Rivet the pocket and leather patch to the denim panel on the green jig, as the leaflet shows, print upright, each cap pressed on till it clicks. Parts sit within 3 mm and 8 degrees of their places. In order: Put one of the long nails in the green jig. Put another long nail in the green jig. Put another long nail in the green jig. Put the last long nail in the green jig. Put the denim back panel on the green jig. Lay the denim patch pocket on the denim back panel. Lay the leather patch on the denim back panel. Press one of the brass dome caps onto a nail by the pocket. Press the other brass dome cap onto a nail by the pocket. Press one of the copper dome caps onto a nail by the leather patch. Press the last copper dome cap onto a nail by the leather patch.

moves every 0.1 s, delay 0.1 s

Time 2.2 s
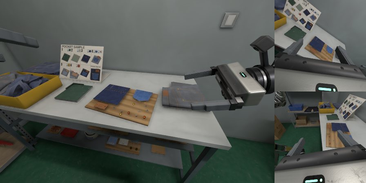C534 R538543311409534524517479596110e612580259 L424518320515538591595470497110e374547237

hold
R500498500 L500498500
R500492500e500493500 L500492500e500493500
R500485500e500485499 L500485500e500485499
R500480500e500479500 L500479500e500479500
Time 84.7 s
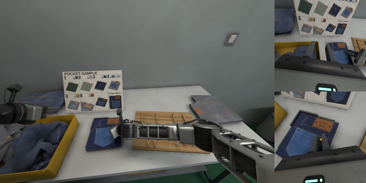C534 R466635349453566559578500563012e560581299 L403588339513561578599500483036e374555228

hold
hold
R502510499
R502507499
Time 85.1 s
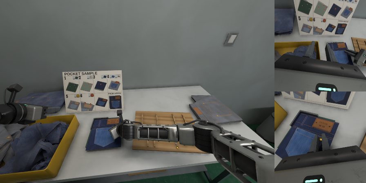C534 R466636349452565559577500563012e560582299 L403588339513561578599500483036e374555228

R501505499
R501503499
hold
R501502500
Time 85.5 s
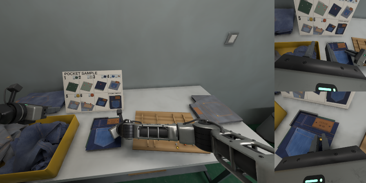C534 R466635349453566558578500563012e560581299 L403588339514561578599500483036e374555227

hold
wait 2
R501502499499500500512
hold
hold
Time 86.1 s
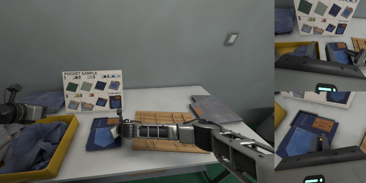C534 R467636349453567558578500563020e560581299 L403588339513561578599500483036e374555227

hold
R504495498
R509483494500501500500
R518479490500506500500
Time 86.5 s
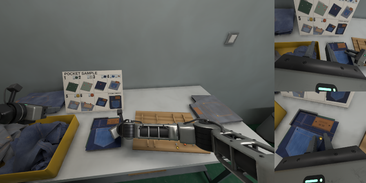C534 R467635348453567557578500563024e561581299 L403588339514561578599500483036e374555227

R529486486500512500500
R537492484500516500500
R541493483500518500500
R543494482500519499500
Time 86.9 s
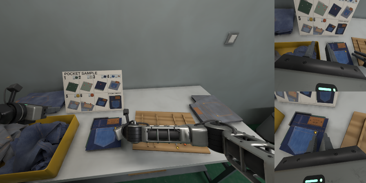C534 R479628342462567564586501550024e571581297 L403588339514561578599500483036e374555227

R543495482500519499500
R543496482500518500500
R544497482500518500500
R544499481500519500500
